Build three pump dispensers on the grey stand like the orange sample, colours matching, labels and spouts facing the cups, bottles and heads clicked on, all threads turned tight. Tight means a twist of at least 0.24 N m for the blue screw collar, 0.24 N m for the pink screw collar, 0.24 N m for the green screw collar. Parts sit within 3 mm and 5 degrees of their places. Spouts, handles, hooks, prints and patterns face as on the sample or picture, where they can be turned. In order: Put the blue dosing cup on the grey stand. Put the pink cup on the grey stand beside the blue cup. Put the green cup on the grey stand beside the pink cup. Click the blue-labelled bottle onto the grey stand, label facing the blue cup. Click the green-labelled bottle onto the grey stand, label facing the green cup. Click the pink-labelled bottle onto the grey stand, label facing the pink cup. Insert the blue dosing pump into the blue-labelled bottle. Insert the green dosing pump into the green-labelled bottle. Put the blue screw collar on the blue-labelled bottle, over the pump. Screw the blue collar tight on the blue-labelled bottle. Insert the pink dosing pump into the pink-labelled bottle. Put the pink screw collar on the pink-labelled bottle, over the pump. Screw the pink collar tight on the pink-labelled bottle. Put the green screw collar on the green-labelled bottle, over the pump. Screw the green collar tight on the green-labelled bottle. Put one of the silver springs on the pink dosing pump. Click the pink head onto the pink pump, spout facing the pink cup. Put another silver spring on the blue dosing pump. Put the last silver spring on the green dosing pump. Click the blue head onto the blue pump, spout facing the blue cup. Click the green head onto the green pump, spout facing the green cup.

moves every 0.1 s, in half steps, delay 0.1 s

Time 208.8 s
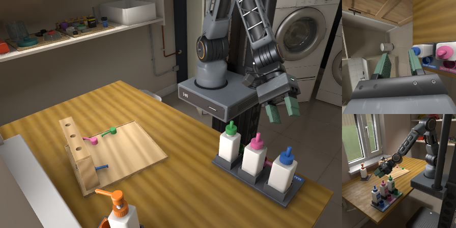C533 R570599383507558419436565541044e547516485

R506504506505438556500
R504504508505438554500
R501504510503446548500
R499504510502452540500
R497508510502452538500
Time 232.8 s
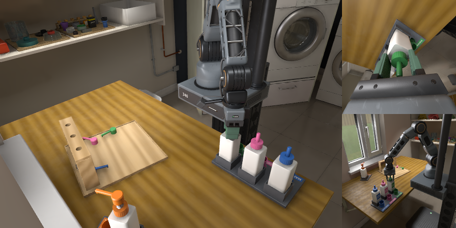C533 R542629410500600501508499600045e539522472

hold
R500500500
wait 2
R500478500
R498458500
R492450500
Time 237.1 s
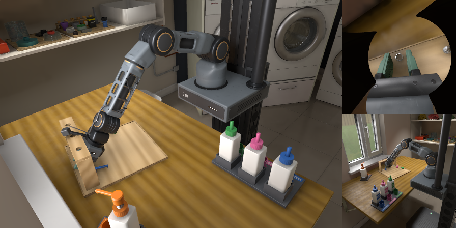C533 R404659409438574475463500593034e482565462

R494498498
R500498500500500500497
hold
R500500500500500500497
hold
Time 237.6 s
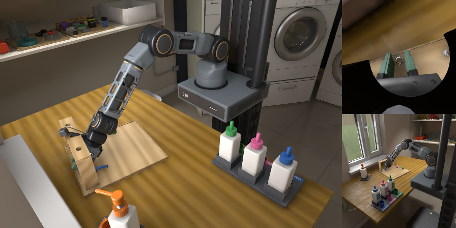C533 R403659409438574475463500593025e481566462

R500500500500500500497
hold
R500500500500500500497
hold
R500500500500500500497
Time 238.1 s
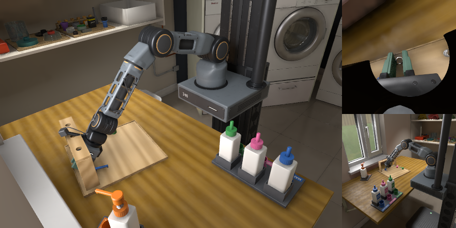C533 R403659409438574475463500593019e481566462

hold
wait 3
R508500502
R518500507
R524498509
R524498509
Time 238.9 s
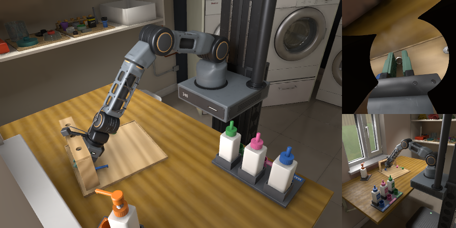C533 R405659409438574475463500593017e482565462

R522500509
R520500509
R514502507
hold
hold
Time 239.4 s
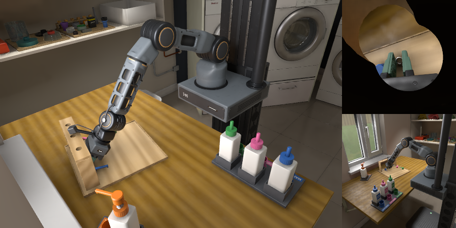C533 R409659411438574475463500593017e484561462

hold
R514484505
R532470508
R568456502500496498500
R599454493500490494500
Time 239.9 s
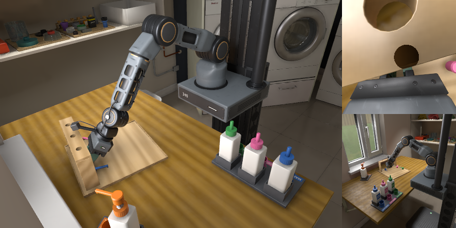C533 R414655412438574475463500593017e486557463

R619454486502484494500
R627458485504478494500
R629462483504476494500
R629462481504474494500
R629462481502474494500
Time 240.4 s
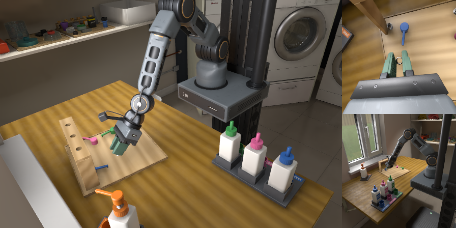C533 R445644409446577467448500585017e501539465

R629460479502474496500
R629460479502472496500
R629460479502472496500
R629460479500472498500
R627460479498472500500
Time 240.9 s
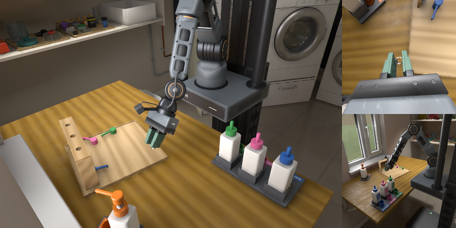C533 R478633404458579457429501570017e518526470

R623458479498474500500
R621456479498474502500
R623456479498474504500
R627458479496474502500
R629458477496472502500
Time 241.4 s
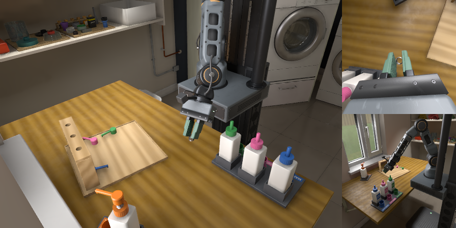C533 R510623399467578446415500552017e533519478

R629458477496472502500
R629458477496474502500
R627458479494476502500
R621462480496482502500
R605470482498488500500
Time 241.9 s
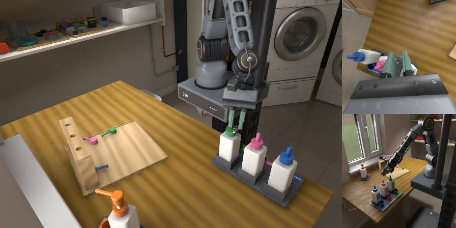C533 R543612394478575437405500532017e542516485

R575490486
R542510492
R518514497500498500500
hold
hold
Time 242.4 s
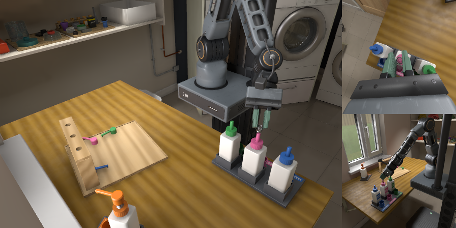C533 R557611391481575436404500529017e547517483

hold
R498514500
R498526500
R500534500
R500532500498500500500
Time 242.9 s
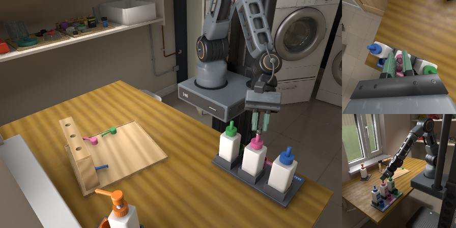C533 R557615391481575436404500528017e548518481

R500530502
R500526502
R500516500
R500506500
hold
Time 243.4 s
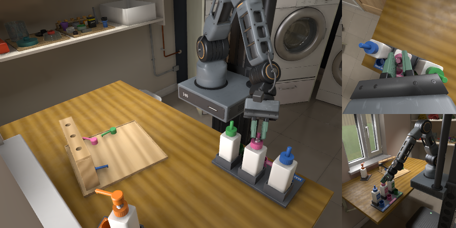C533 R557621391481574435404500528017e549520476

hold
R500500500500500500509
hold
hold
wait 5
R498478500
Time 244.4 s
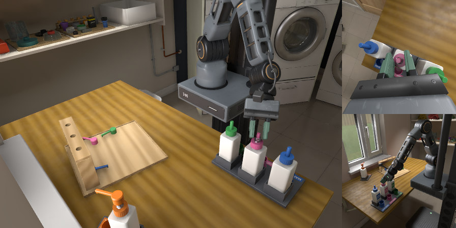C533 R557621391481574435404500528026e549521476

R496458502
R479452509502500500500
R457464516504498502500
R425486524508492506500
R400510533513486513500
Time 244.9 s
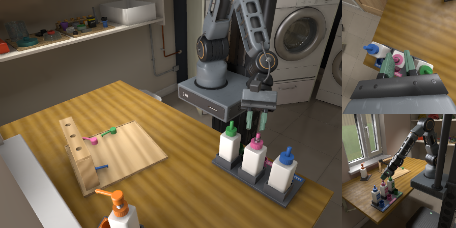C533 R552613393481575436404499528026e546517483

R384528542521482517500
R381536544527478519500
R388536540527474519500
R396534536527474517500
R402532537525476517500
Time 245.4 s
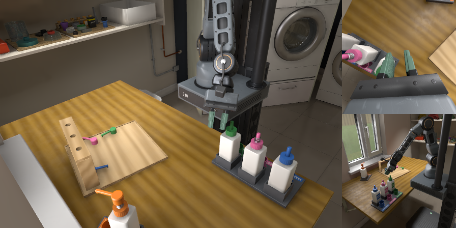C533 R524619403480583448402482509026e537516486

R406532535525476515500
R406530535525476513500
R400532535525474513500
R394532538527470513500
R388534542529468514500
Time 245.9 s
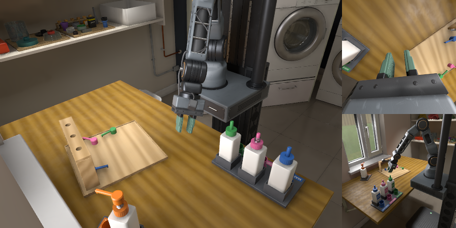C533 R500628412480591463406472483026e528518482

R383536544529468514500
R381538544531466512500
R379538544532466510500
R379536544532466508500
R379536546532466508510
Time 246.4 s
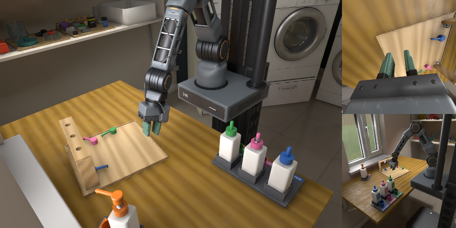C533 R470637423479596482418473449026e513525476

R379536544532464506500
R379538544532464506500
R379538544532466504500
R379536544530466502500
R382534542526472501500
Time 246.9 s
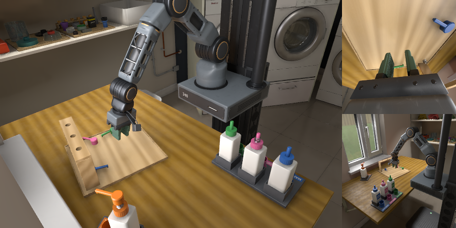C533 R439647434479598502439488422034e494538472

R386534540520478501500
R406528531512486501500
R433520522
R463510510502498502500
R486504503
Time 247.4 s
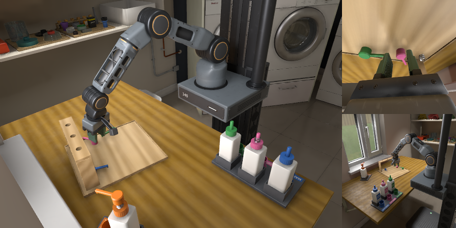C533 R414654443479597512453500412036e480554473

hold
hold
R500512498
R500526498
R500532500
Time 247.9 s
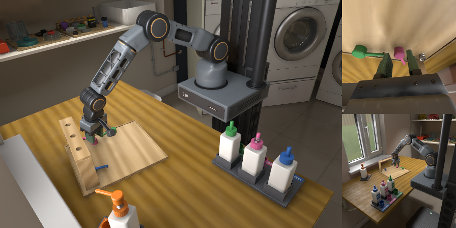C533 R412656443478597512453500412036e479555473

R500526500
R500514500
hold
hold
R500500500500500500483
hold
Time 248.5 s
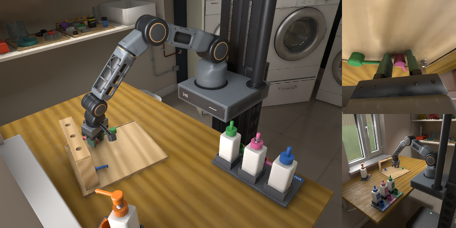C533 R412661443478597512453500412036e478559472

hold
hold
hold
hold
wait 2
R500478500500500500490
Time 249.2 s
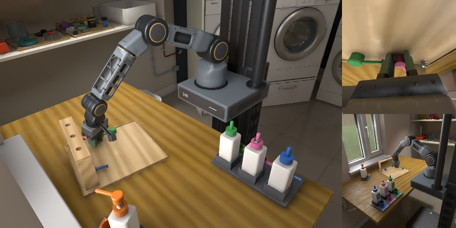C533 R412661443478597512453500412026e477559472

R504454498
R521430491500504500500
R547424485500510500500
R578430470496522498500
R604442462492536496500
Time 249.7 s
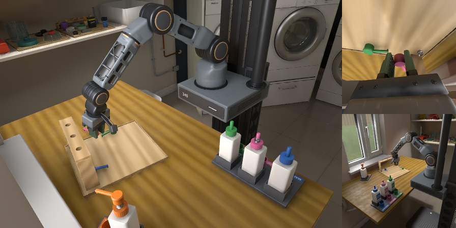C533 R418647441478597513449500414026e483549473

R621454456492548494500
R627462455492554494500
R627468455492558494500
R627468455492558494500
R627466455494558494500
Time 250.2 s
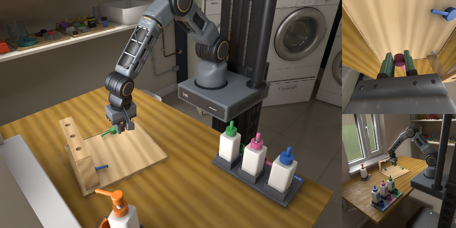C533 R449636430488598513417497445026e499535471

R629466455496560494500
R629468455496560494500
R627468455498558494500
R627466455500558494500
R627466453500560494500
